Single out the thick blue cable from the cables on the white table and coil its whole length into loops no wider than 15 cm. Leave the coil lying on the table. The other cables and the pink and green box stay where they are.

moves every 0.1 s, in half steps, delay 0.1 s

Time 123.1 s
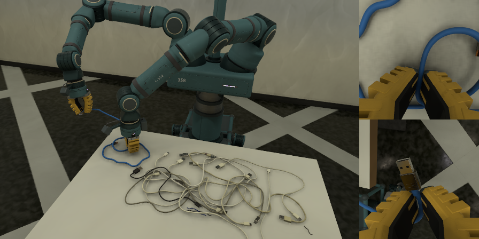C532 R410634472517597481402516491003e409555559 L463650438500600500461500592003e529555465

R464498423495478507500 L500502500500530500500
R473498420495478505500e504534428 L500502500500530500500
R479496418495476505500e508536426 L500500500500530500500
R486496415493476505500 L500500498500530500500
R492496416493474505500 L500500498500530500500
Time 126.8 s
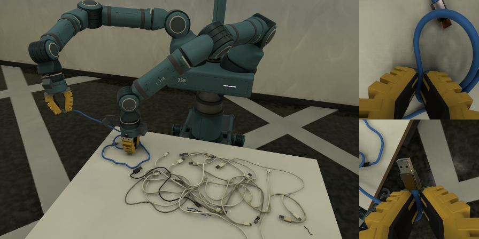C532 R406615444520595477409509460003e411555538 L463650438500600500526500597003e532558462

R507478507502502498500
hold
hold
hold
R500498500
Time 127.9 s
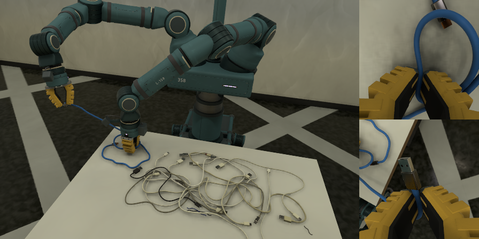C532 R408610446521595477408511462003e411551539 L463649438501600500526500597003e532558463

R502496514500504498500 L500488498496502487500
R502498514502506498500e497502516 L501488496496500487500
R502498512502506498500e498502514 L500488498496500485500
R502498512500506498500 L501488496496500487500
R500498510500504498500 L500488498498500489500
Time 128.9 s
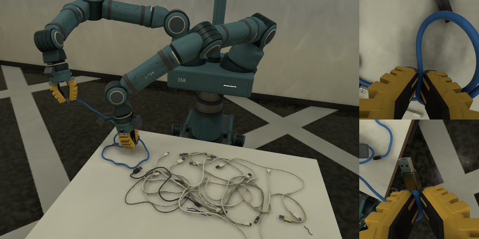C532 R409609451520595478406513469003e411549545 L464644437520598495526500597003e524560469

hold
hold
hold
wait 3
R504488488498496500500 L500496500
R506472479498492502500 L500494500
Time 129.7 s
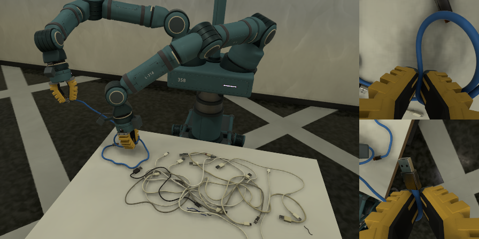C532 R409609451521595477406513469003e411549545 L464644437520598495526500597003e524560469

R505460468497488504500 L500492498
R506458463497486504500 L500492498
R508466453497484504500 L500492500
R511478447497482506500 L500494500
R513490443495478505500e511516445 L500494498
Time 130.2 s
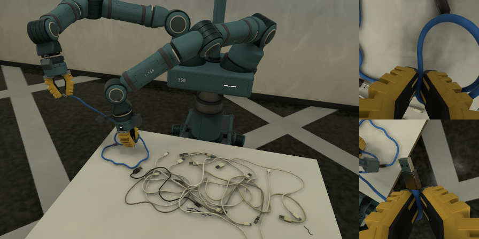C532 R410599441521595477410509457003e413546537 L464642436520598495526500597003e524558469

R516496442495476505500e513522445
R518500440495476505500e516522442 L500498500
R524502441493474507500
R527506444493474507500
R529508444493474507500
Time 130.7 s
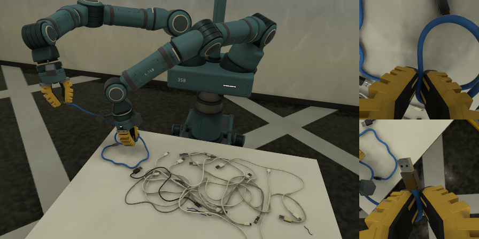C532 R416599425521595477423502437003e416551521 L464641436520598495526500597003e524558469

R531512446493472505500
R532514451491472505500
R529516456491476503500
R525514461493480503500
R521514469496482501500
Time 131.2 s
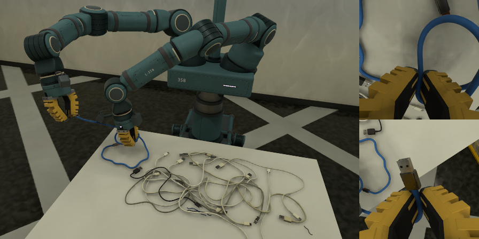C532 R424602411523594476441494420003e423556507 L464641436520598495526500597003e524558469

R516510478496486501500
R508506489
R503500496
hold
hold
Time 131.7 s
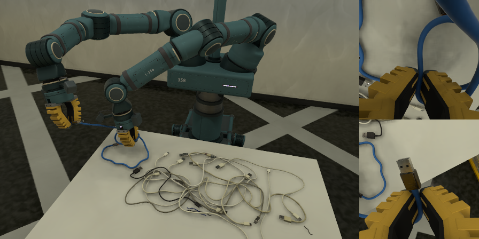C532 R427604407524594476447492415003e426558502 L464641436520598495526500597003e524558469

hold
R501510492498496500500 L500500500502508502500
R503522482496492497500 L500500500504516503500
R507534473494488497500 L500502498503522505500
R505538468494484497500 L500504500505528507500
R509540469494484497500 L502502500505530507500
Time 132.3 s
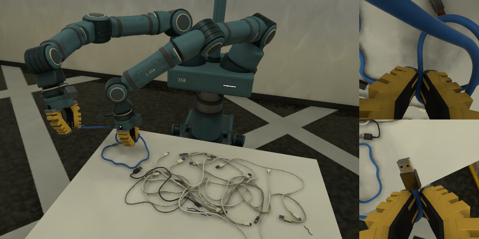C532 R427608404527593475452490413003e428561499 L464641436517598495536499593003e526557468

R513540470492484497500 L502502498505530507500
R519536473492482497500 L500502500505530507500
R527532474492480499500 L500504502505530507500
R534528477492478499500e528532476 L502504500505530507500
R537526482492476499500e526530480 L502502500505530507500
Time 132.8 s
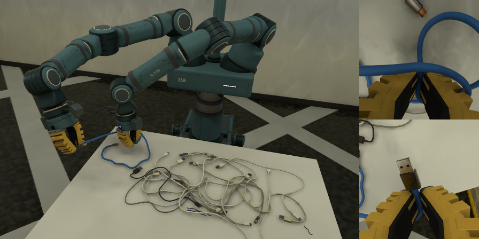C532 R432619396534591475467486407003e436569490 L464642436510599495561498579003e530555464

R543522485490476500500e514520486 L500502500505530507500
R545518487489476502500e509512493 L500502500505528507500
R542512493489478504500 L500502500505524507500
R537506496489480504500 L500502498503522505500
R529504499493486503500 L502502500501518504500
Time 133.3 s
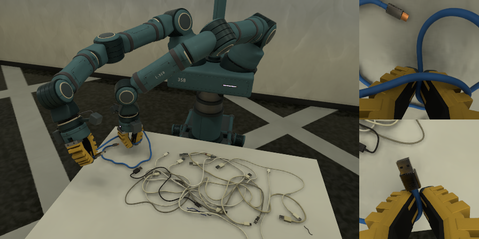C532 R444624391538589474491476403003e439575487 L464643436502600499581499558003e534556461

R522504500496490501500 L500500502501514504500
R514502498
R504500499498498500500
hold
hold
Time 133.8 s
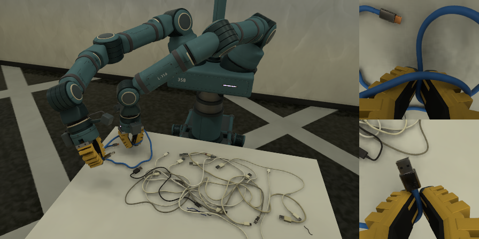C532 R448625391539588474497473404003e439575488 L464643436500600500586500551003e535555460

R499506504502496500500 L500502498500492500500
R499510506502494498500 L500502498500482500500
R499512506502494498500 L500504500500474500500
R499514506500494500500 L500502500500470500500
R499516508502494500500 L498502500500468500500
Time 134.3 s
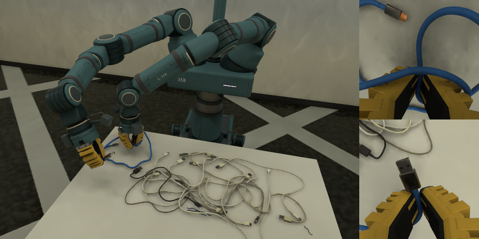C532 R448627392541588477501474403003e440576487 L464644436500600500579500561003e535555460

R498516510502492498500 L498504498500468500500
R500516510502492498500 L500506498500466500500
R500518510502492498500 L500504500500466500500
R498518510502490498500 L498504500500468500500
R500518512502490498500 L498506498500468500500
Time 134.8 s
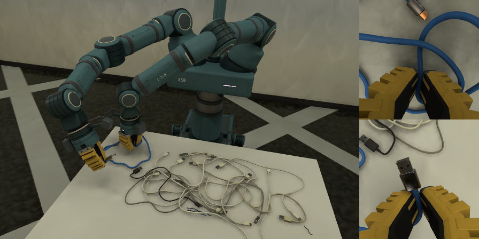C532 R448631395543588481507476403003e440579487 L464645436500600500556500583003e534555461

R502516511504492501500 L500506498500468500500
R500516510504490501500 L500506500500468500500
R502516511502490498500 L498508500500468500500e500510500
R502516511502492498500 L498510500500470500500e498512500
R500514510502492500500 L500510498502470500500
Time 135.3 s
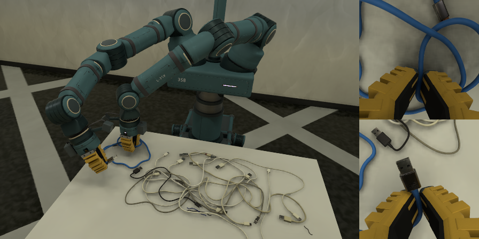C532 R448636398545588487516478404003e442581486 L464646435500600500528500596003e532556462

R503512509502492500500 L500508498500472500500
R503510509502492500500 L500508500500474500500
R503510507502494498500 L498506500500478500500
R501508504502496498500 L498506498500482500500
R501506504502496500500 L500504500500486500500
